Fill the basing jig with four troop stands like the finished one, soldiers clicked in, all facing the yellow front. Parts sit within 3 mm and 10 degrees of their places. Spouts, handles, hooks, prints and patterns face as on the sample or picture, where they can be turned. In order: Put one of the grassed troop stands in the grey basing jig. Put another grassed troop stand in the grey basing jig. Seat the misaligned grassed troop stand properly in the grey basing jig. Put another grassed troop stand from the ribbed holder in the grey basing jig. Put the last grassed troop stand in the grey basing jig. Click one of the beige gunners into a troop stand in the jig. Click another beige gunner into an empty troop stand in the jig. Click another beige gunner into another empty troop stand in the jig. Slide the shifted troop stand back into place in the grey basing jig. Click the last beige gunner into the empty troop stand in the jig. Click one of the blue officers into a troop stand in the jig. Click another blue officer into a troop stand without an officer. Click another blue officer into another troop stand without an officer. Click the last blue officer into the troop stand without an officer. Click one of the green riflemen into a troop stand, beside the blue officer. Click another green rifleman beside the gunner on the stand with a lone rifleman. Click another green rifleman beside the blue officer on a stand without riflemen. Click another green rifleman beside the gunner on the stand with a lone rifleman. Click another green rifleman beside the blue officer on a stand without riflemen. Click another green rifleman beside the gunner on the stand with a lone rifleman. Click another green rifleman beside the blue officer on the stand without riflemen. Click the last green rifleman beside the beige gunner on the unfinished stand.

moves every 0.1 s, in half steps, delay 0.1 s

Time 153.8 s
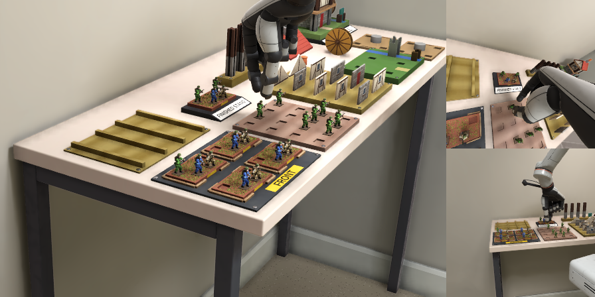C524 R520608576501600496462504593004t521548677i522585678m509562605r486557594l470555585e621483543

hold
hold
R502504501
R502512501
R502522501
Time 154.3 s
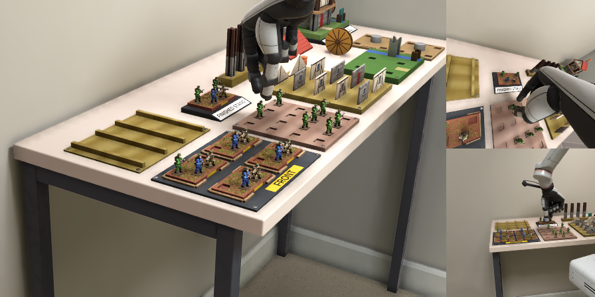C524 R520609576501600497462504593004t521548677i522585678m509562605r486557594l470555585e620483543

R502528501
R502524501
R503516499t500504500i500497500
R502508501t500507500i500495500
R502504501i500494500
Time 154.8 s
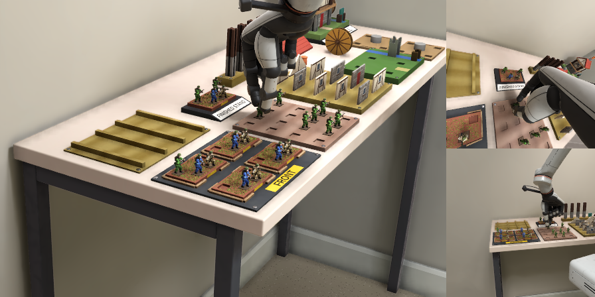C524 R520615576501600497462504593000t521552677i522582679m509562605r486557594l470555585e617485544

Rt500506500i501494500
Rt501504498i501496498m500500499r500500499l501500499
Rt501505498i501495498m500500496r500500496l501501497
Rm500499495l501500496
R502496501i500496499m500500495r500500496l500500496
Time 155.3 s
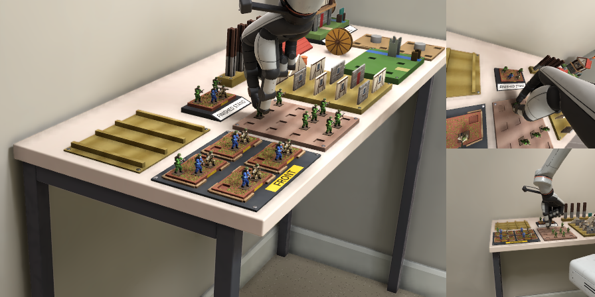C524 R520616576501600497462504593000t522553677i523581678m509561602r486557591l470556582e617485544

R502482501t500504499m500500496r500501496l500501497
R501464498
R497446492
R490440478
R478458452m500501499r499500499l500500499
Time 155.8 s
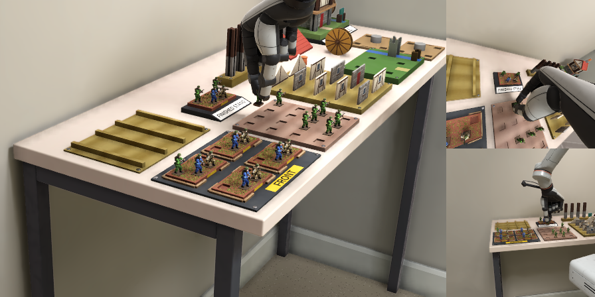C524 R519604572500600497463503593000t521553677i523581679m509562598r486558587l470557579e622482543

R467482428
R459498411501502498500
R456500405
R453500401498502499500
R455500402
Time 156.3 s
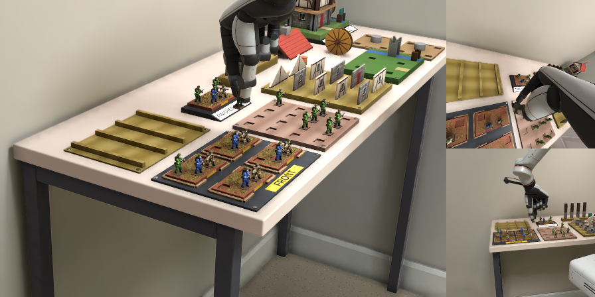C524 R508603550501600497464503593000t521553677i523581679m509563597r486558586l469557578e613487535

R453500401497502501500
R456498405
R463498422
R473498439500502500500
R485498467
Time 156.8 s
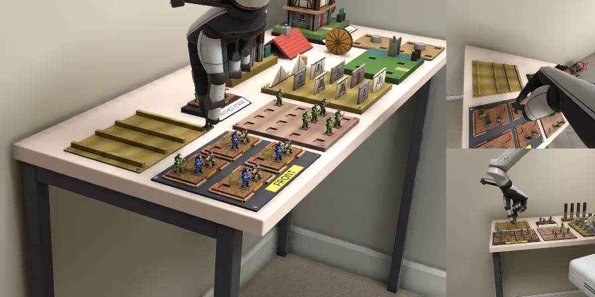C524 R496603526502600498466503594000t521553677i523581679m509563597r486558586l469557578e602496525

R494500489497500501500
R500498500
hold
hold
hold
hold
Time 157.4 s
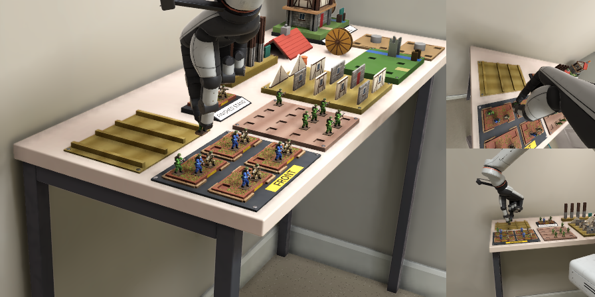C524 R495603524501600497466504594000t521553677i523581679m509563597r486558586l469557578e601497524

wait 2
R501516507488500497500
R500532509479500493500
R500536509485500495500
R501532503
R504524502
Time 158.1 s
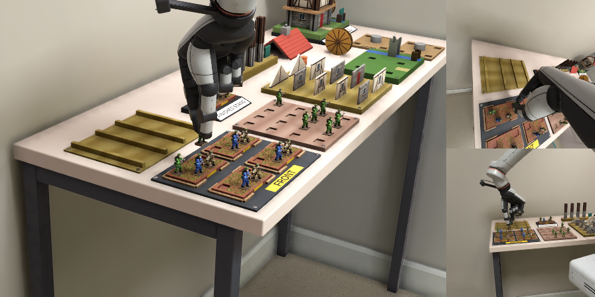C524 R495610525505599487466514593000t521553677i523581679m509563597r486558586l469557578e599498526

R503516503
R501508503
R502506501
R502502501
hold
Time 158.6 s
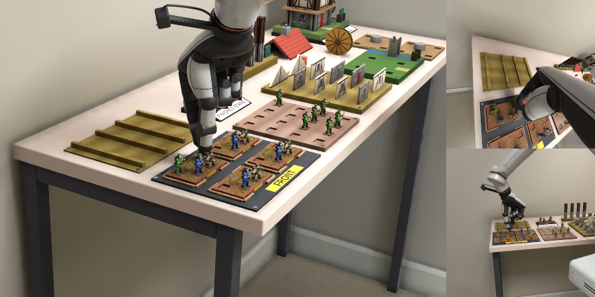C524 R495614525505599487466514593000t521553677i523581679m509563597r486558586l469557578e598499526

hold
Rt500503499i500497499
Rt500501500i500499500
R502500501t500499500i500501500
Rt500499500i500501500
Rt500498500i500502500
Rt500498500i499503500
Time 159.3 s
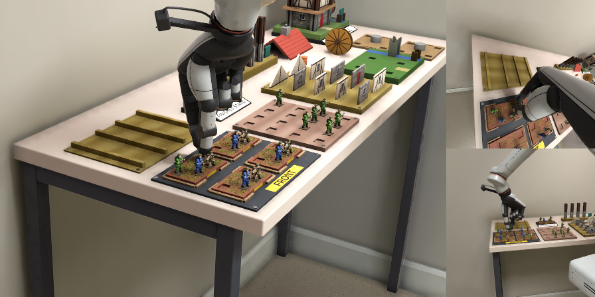C524 R495615525505599487466514593000t521551677i523582679m509563597r486558586l469557578e598499526

Rt500496500i499504500
Rm500500503r500500503l500500502
Ri500502500r500499504l501498504
Rm500500503
R502496501502500501500m499500503r500500503l501500502
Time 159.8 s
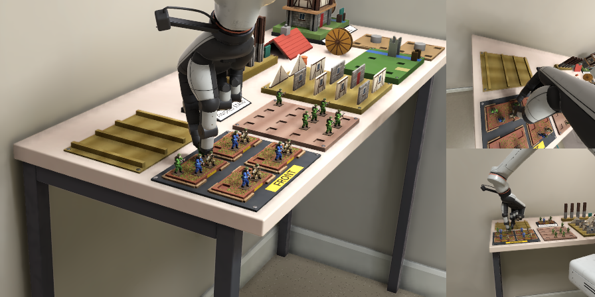C524 R495615525505599487466514593005t521548677i522585679m509563600r486557590l470555581e598499526

R503492499507498503500l500500502
R503486497513496506500t500500499m500500502r500500502
R503484497517494506500i500499500m500500502r500500502
R503486497517496506500t500505500i500496500m500499503r500500502l501500502
R503494497509498504500t500504500i500494499l501500501
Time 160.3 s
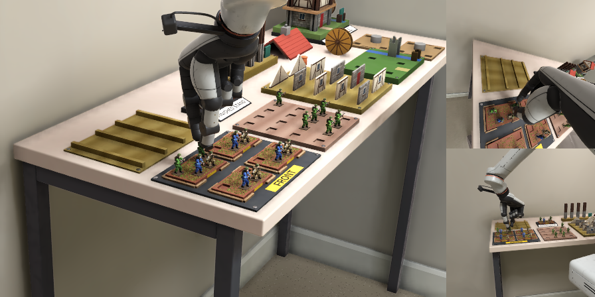C524 R495612525501600499463501593004t521548676i522584679m509562604r486557593l469555584e599499523

Rt500504500i500493499
Rt500505500i501494500
R502500501
Rt500504500i500495500
R502502501t500502499i500497499
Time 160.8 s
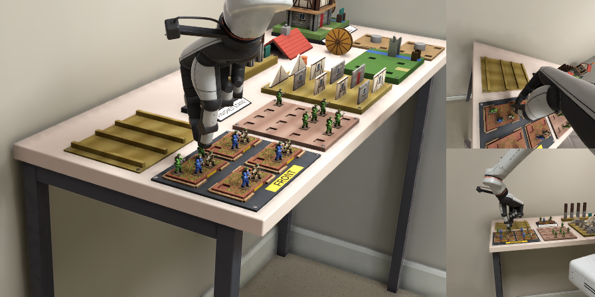C524 R495612524500600500463500593000t521554677i523577679m509562606r486557594l470555585e599499523

R504508502t501503498i501496498m500500496r500500497l500501497
R505512503m500499495r500500496l501500496
Rr500500496l501501496
R504506502m500500496r500501496l501501497
R504506502
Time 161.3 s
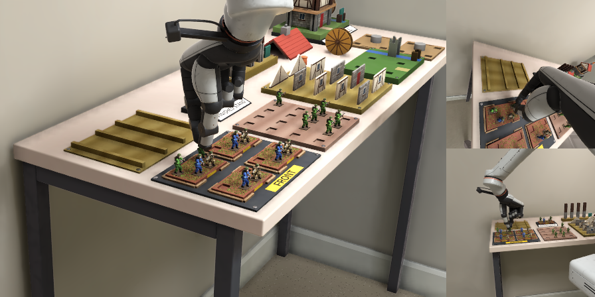C524 R495613524500600500463500593000t521553676i523576678m509561599r486558588l470557579e599499523

hold
Rt500503500i500498500m500501499l500500499
R504502502t500501500i500499500m500500501l500499500
R504496502t500499500i500500499r500500501l500500501
R505482503i500501499
R510470507t500498500i500502500
R523466522t500497500i499505501
R540474538t500497500i499506500m500500503r500499502l500500502
